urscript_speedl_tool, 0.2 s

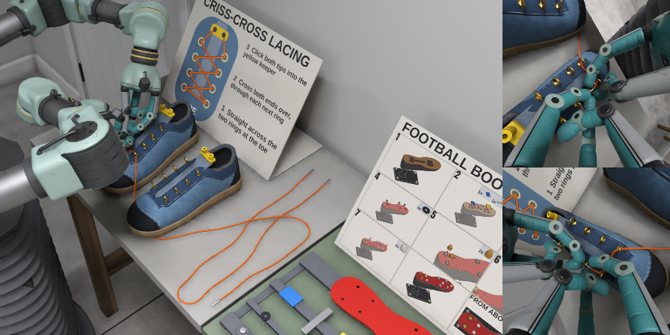R -279 905 1039, 56 72 42, -47 69 -55, 19, tips 0 24 114, 12 6 146, -12 7 147. L -266 903 1056, -19 84 -51, -70 -48 -53, 11, tips 0 -27 98, 6 3 143, -5 3 144. Base. Camera 1000, 0 70 72, 100 0 0

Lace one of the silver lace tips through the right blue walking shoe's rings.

speedl(in_tool([0.000, 0.007, -0.024, 0.00, 0.00, 0.00]), a=5) # right
rq_move(222) # right
set_thumb([0.000, 0.000, 0.000]) # right
set_index([0.000, 0.000, 0.000]) # right
set_middle([0.006, 0.001, 0.000]) # right
speedl(in_tool([0.000, 0.000, 0.000, 0.00, 0.00, 0.00]), a=5) # left
rq_move(226) # left
set_thumb([0.000, -0.001, 0.006]) # left
set_index([-0.029, -0.015, -0.010]) # left
set_middle([0.016, -0.018, -0.009]) # left
set_base([0.000, 0.000, 0.00])
